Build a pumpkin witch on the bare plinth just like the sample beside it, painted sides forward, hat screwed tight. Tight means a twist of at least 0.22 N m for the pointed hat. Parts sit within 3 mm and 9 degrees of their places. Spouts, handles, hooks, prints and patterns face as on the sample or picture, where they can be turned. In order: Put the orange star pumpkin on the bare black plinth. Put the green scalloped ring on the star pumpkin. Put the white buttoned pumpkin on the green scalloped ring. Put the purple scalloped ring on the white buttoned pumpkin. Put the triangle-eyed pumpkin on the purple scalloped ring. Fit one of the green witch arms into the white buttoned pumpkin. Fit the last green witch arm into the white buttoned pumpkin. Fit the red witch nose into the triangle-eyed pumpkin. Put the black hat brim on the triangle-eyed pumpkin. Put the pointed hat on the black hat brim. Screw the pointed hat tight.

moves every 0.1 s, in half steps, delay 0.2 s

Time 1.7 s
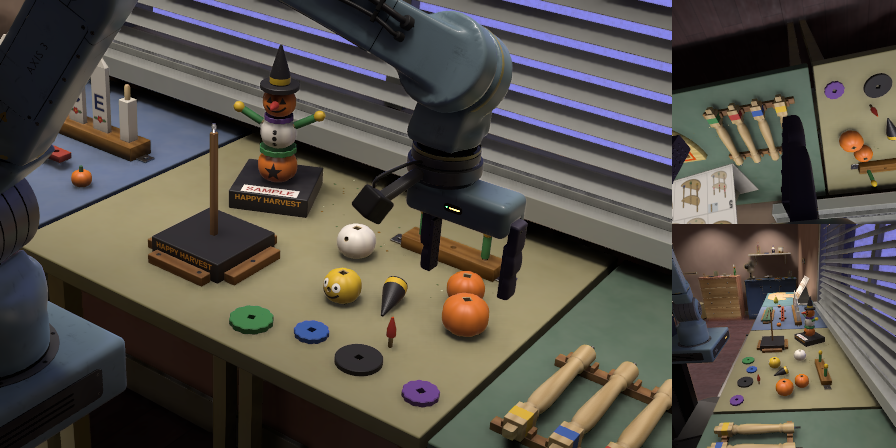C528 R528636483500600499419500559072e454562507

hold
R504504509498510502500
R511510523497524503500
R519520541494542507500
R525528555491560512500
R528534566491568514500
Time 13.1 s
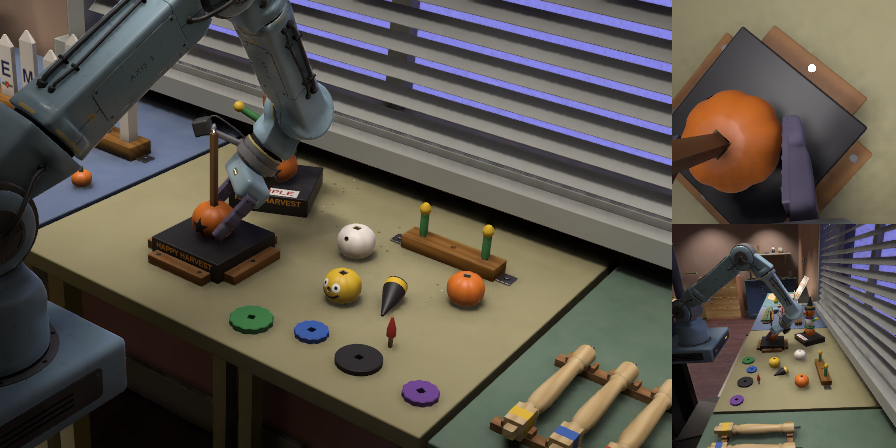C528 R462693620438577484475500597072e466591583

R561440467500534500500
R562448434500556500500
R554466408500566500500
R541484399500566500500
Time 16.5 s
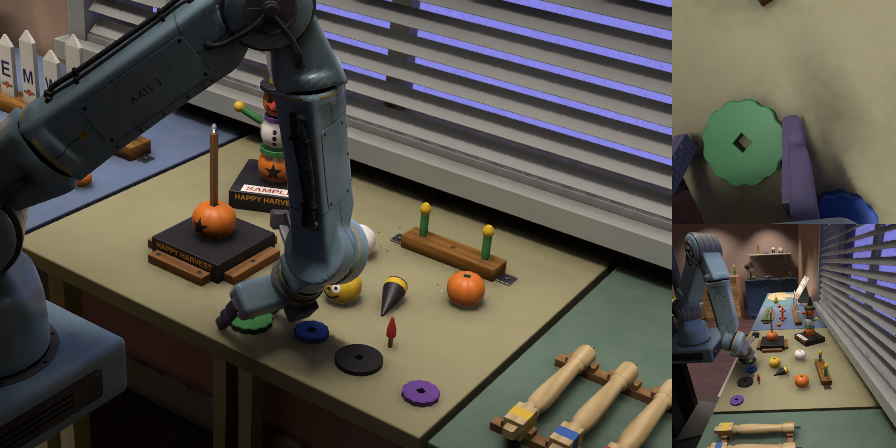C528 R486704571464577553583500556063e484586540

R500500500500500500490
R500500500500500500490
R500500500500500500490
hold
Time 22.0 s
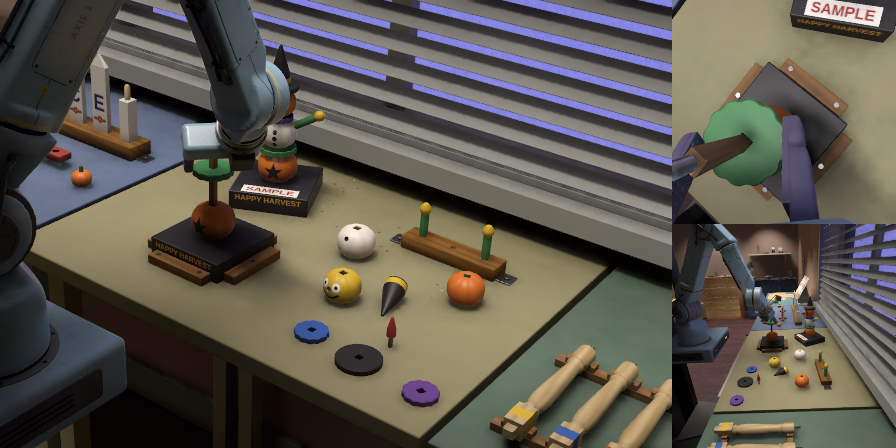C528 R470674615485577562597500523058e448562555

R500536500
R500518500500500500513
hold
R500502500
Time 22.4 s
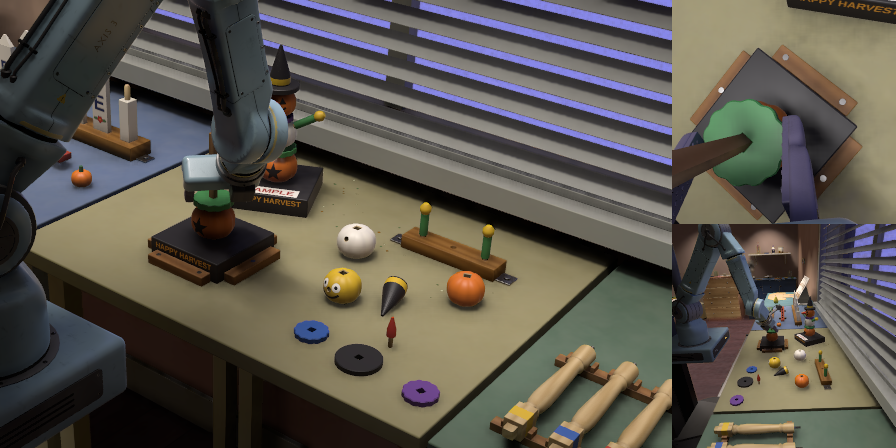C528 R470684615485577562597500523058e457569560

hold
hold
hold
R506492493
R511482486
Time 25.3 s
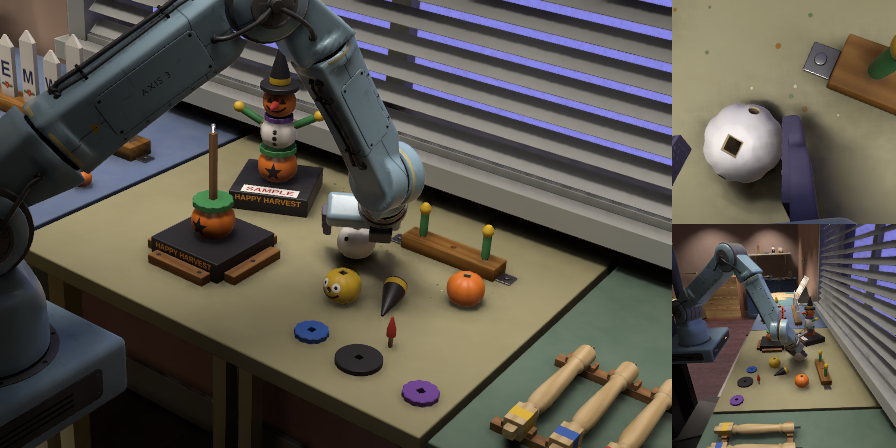C528 R525699617503577564600500495071e480592564

R498506500
hold
hold
R500500500500500500460
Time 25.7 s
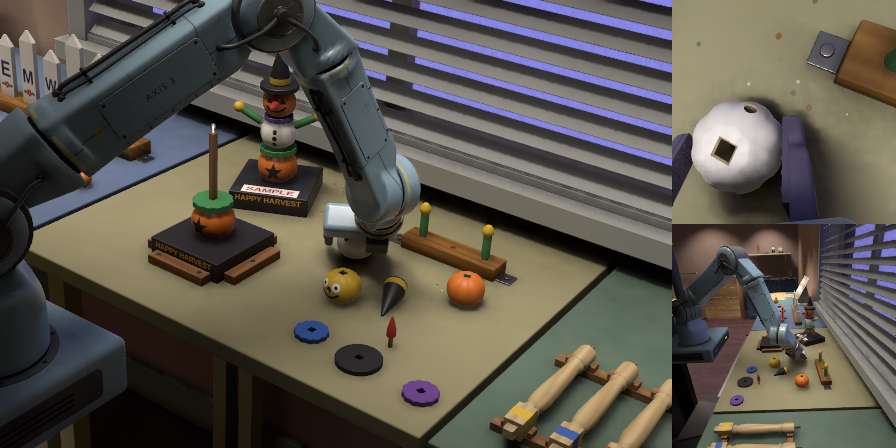C528 R524703617503577564600500495064e482595564

R500500500500500500460
R500500500500500500460
R500500500500500500460
R500500500500500500490
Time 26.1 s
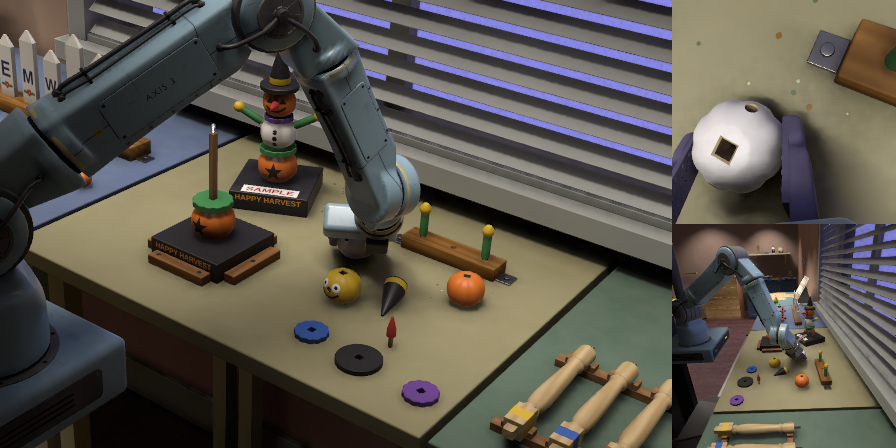C528 R524703617503577564600500495056e482595564

R500500500500500500490
R500500500500500500490
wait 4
R492476500500492500500
R480450499500482500500
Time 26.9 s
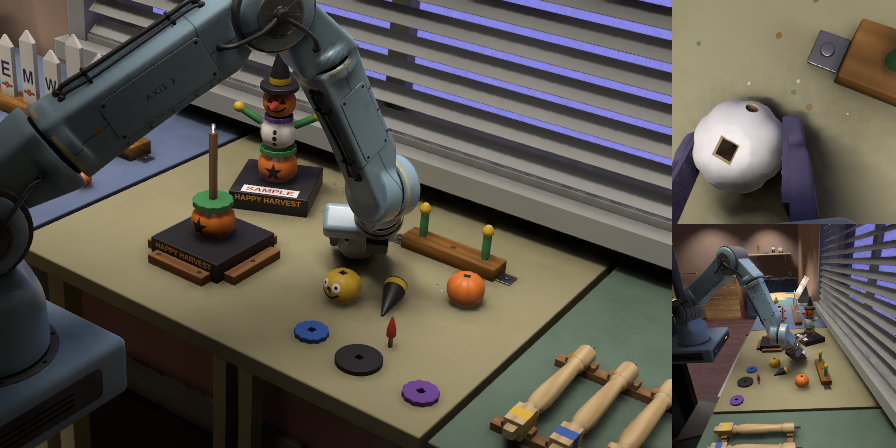C528 R524703617503577564600500495056e482595564

R455424500500460500500
R430416501500438500500
R416412499500426500500
R411412496500424500500
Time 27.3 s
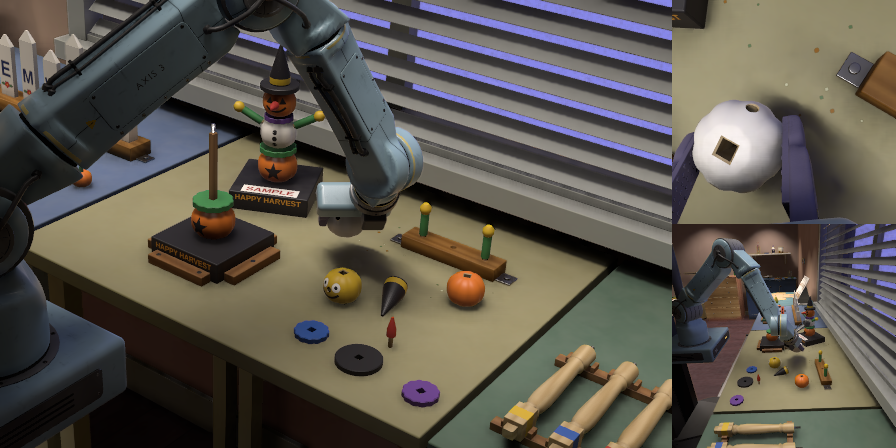C528 R517691617490577563599500517056e478589563

R411416496500424500500
R409416496500424500500
R409420496498426502500
R407418493498424502500
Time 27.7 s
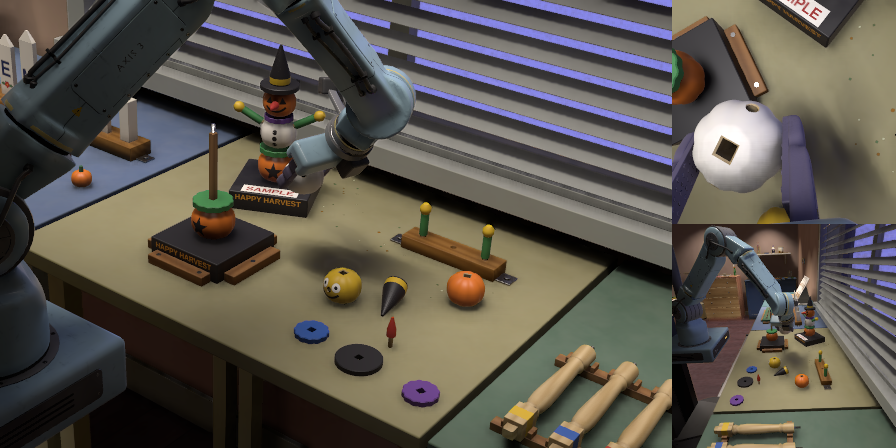C528 R496670616455577545570499571056e467576560

R407422493500424500500
R410426492500426500500
R421436494500436502500
R437450496500448502500
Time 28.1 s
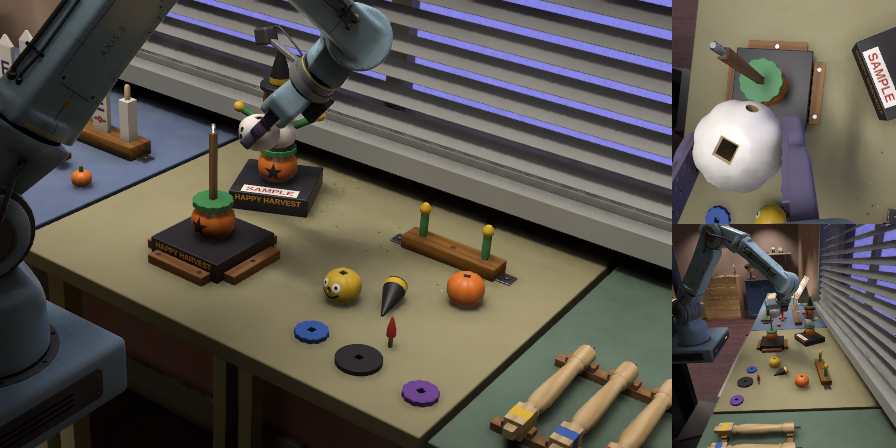C528 R479655615439577518529500596056e461571560

R464472498500470502500
hold
hold
hold
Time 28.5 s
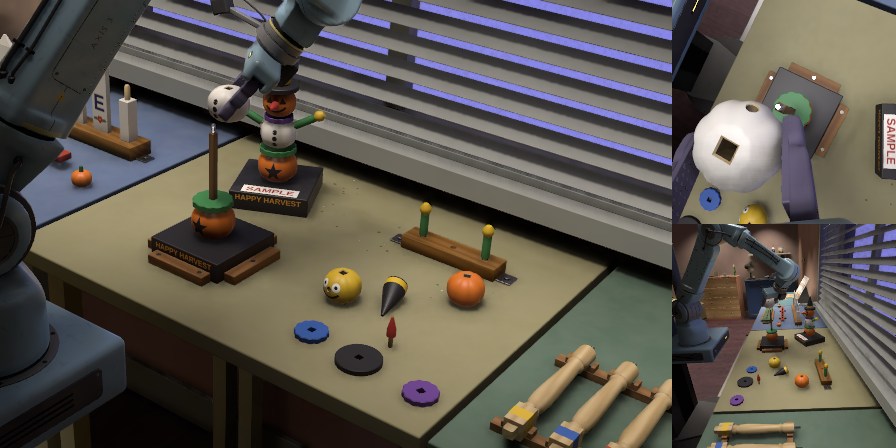C528 R468646614436577499499501600056e454567560

R492502506
R482504514
R475508521
R474510523
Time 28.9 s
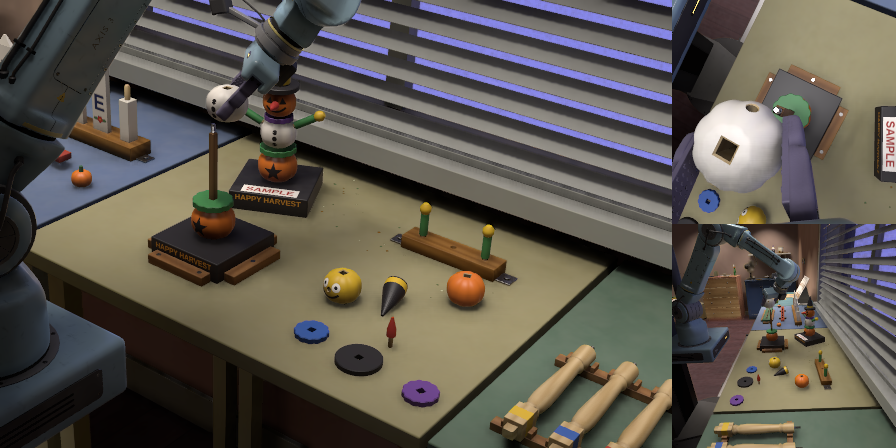C528 R467647615436577499499501600056e454567561

R482512516
R492514506
R498518500
R500524500
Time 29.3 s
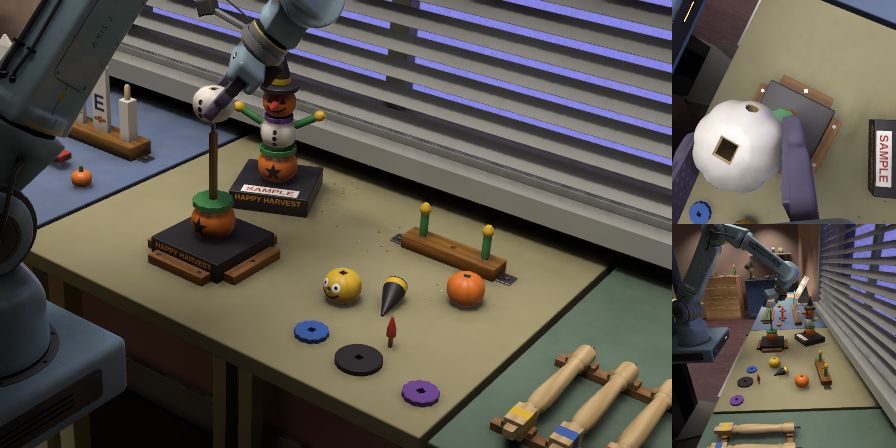C528 R462649619436577499499501600056e453568563

R500522502
R500518500
R500514500
R500510500
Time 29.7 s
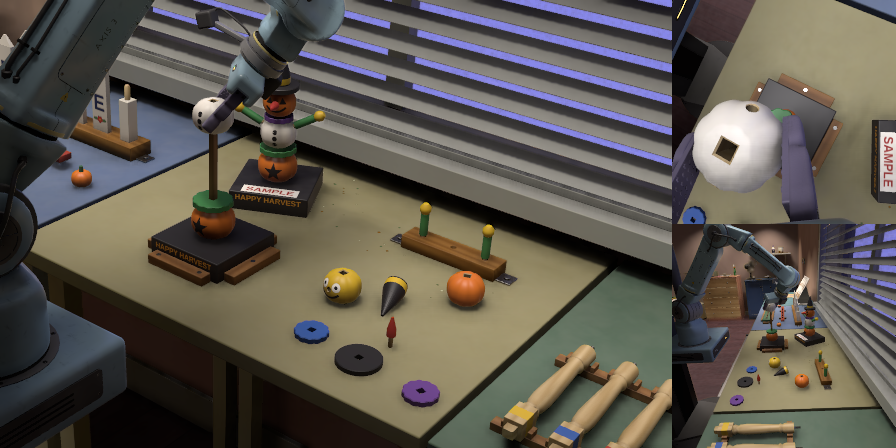C528 R462654619436577499499501600056e454569565

R500506500
hold
hold
R500518500
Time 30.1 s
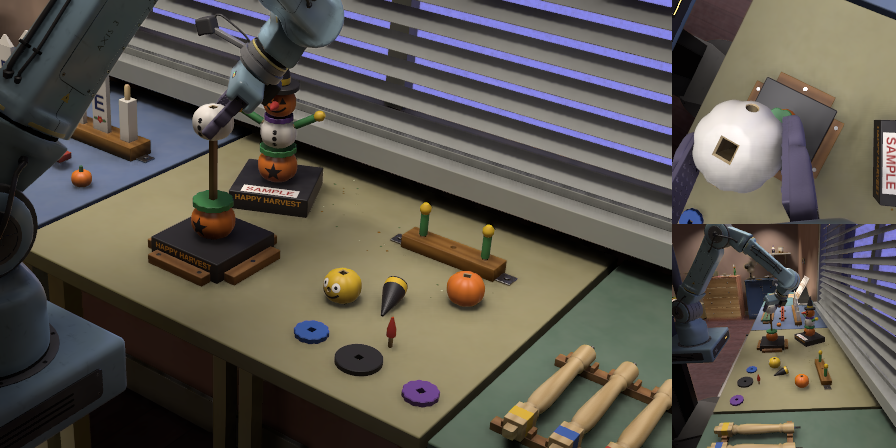C528 R462656619436577499499501600056e455570566

R500540500
R500564500
R500578500
R502582500
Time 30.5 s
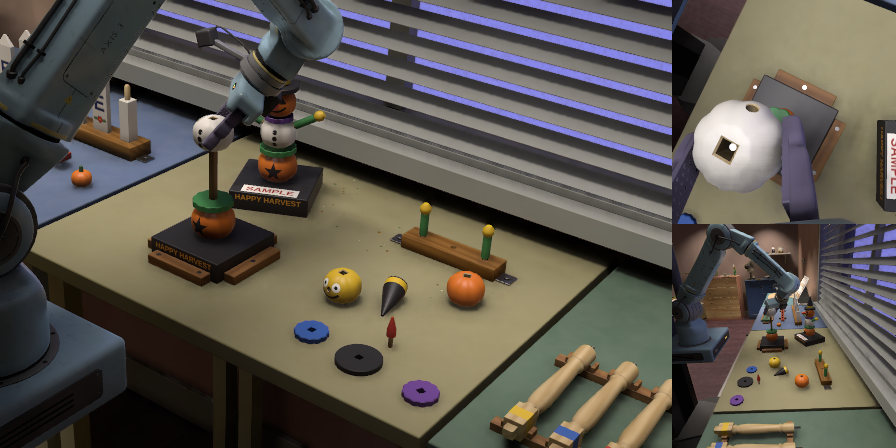C528 R462664619436577499498501600056e458573568

R500576498500500498500
R500550500
R500526500500500500513
R500508500
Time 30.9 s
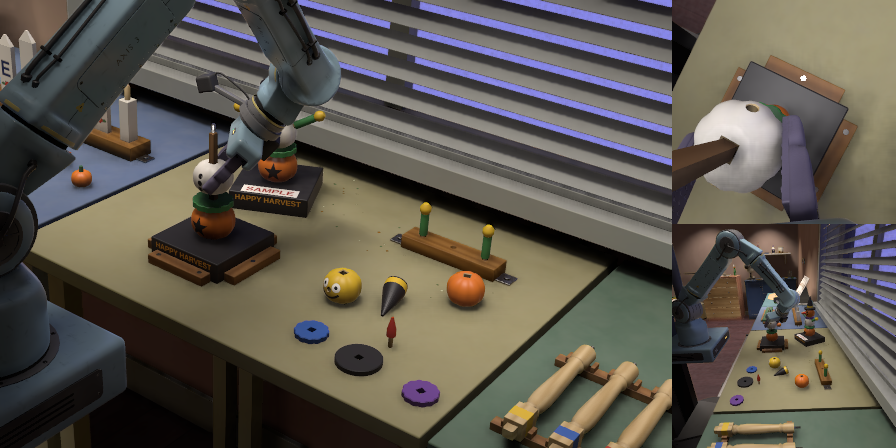C528 R462678619436577499498500600056e462579572

R500502500
hold
hold
hold
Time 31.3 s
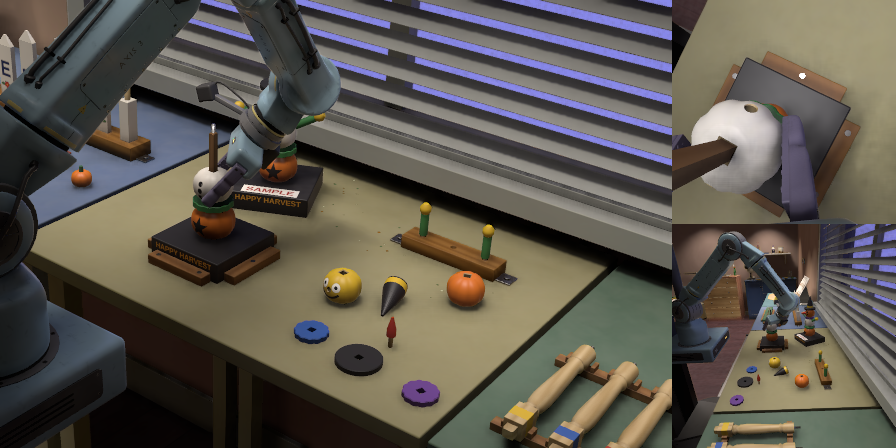C528 R462680619436577499498500600069e464581574

R507490504
R520478504
R539464499
R557458482500496500500
R571472448500492500500
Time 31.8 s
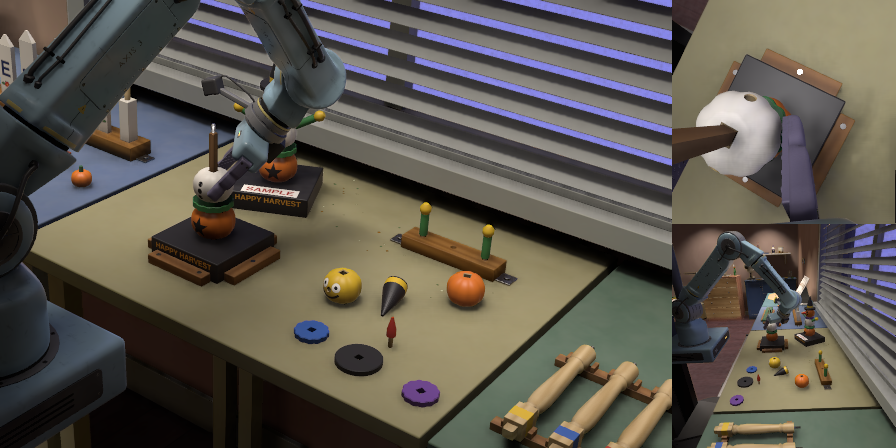C528 R465677620436577499498500600069e464581573

R578496417500488500500
R577510403500486500500
R576516398500484500496
R575518396500484500500
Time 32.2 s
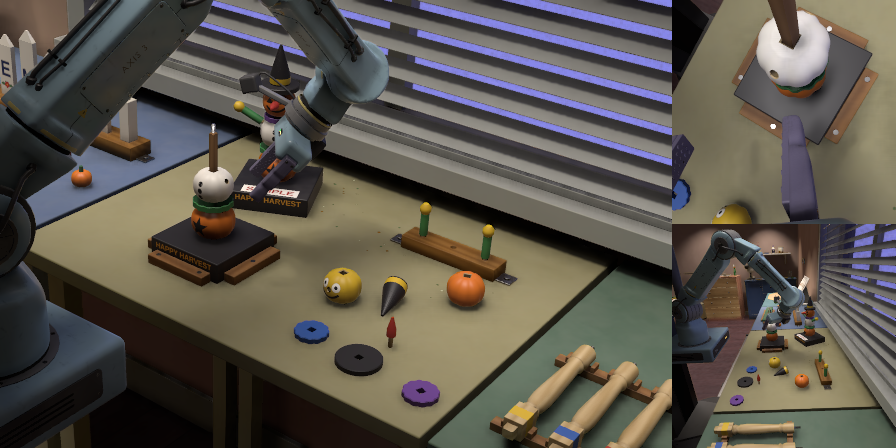C528 R481673607436577495492500600069e468580567

R575520396500486500500
R572522397500486500500
R572524397500484500500
R572526397500484500500
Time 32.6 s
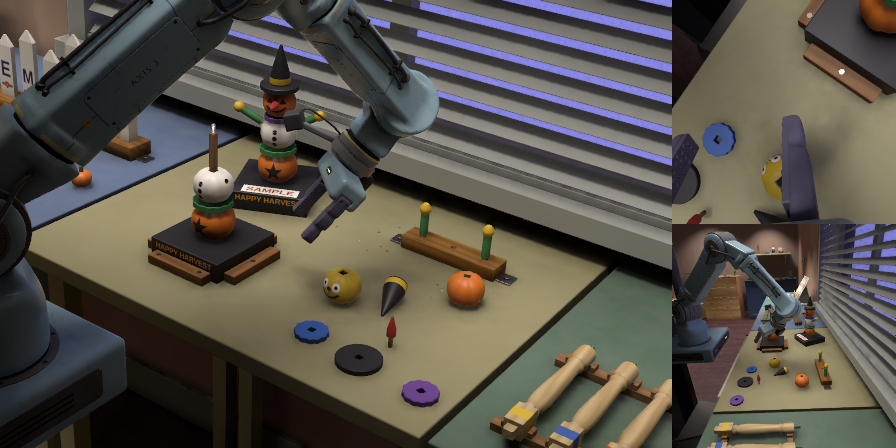C528 R497677584437577488481500598065e476584557

R570528397500486500500
R570530397498486500500
R570532397498486498500
R568536400500486498500e539544455
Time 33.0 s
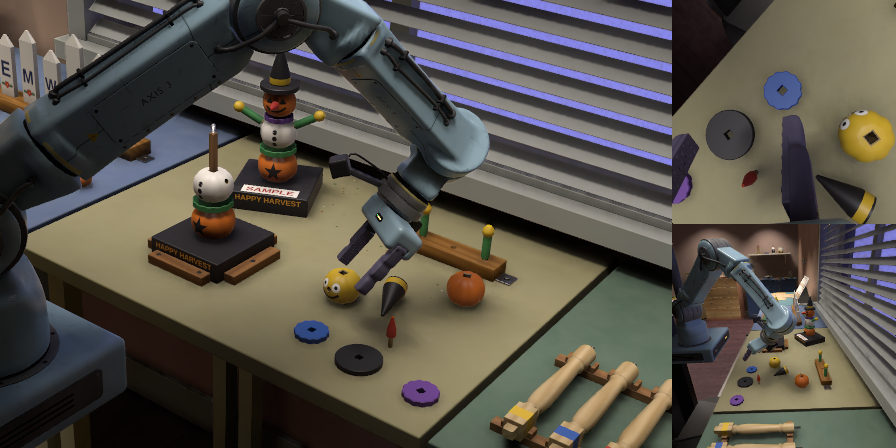C528 R512682562438576481470500595065e484590549

R565538404500486500500
R555536418500488500500
R539528445500490498500
R520514474
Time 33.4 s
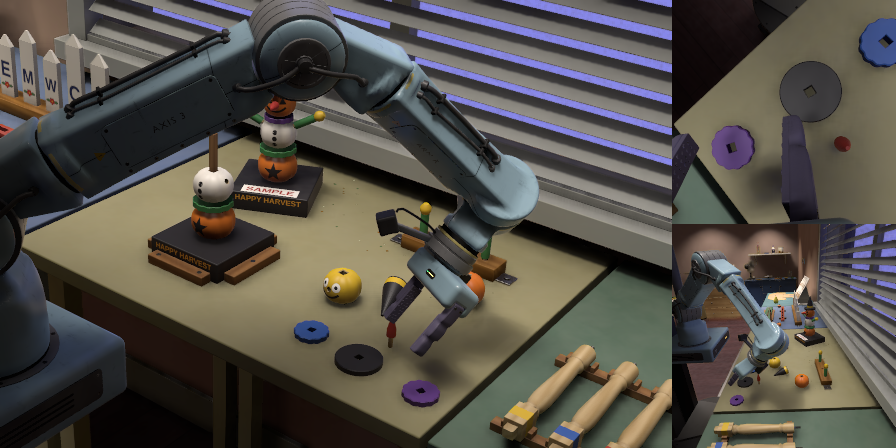C528 R526690540441576474460500592065e493600540

R508506494
R500500500498500500500
hold
R500502502
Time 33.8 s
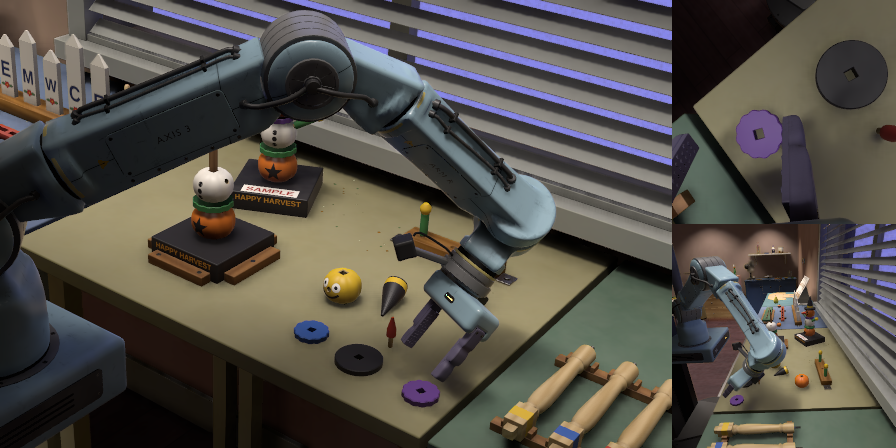C528 R530693535442577473457500590065e496604537

R500514500
R500528498
R503544495
R504552493500500500489
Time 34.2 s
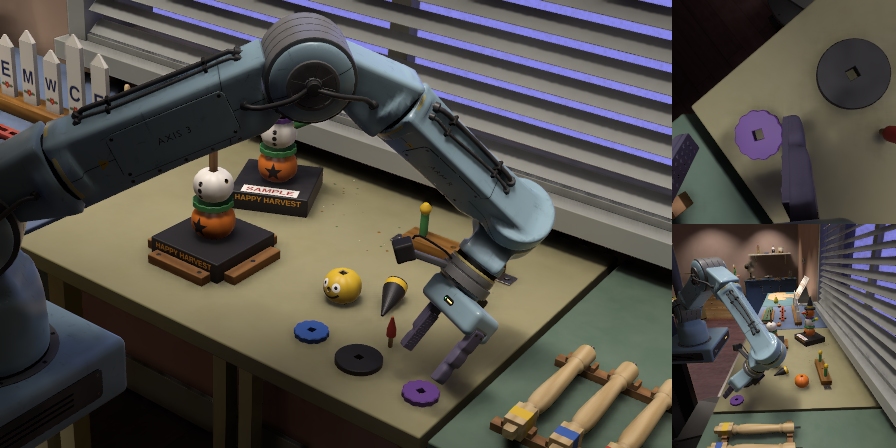C528 R530695535442577472457500590065e496605538

R504542493
R501524494
R501512496
R500504498
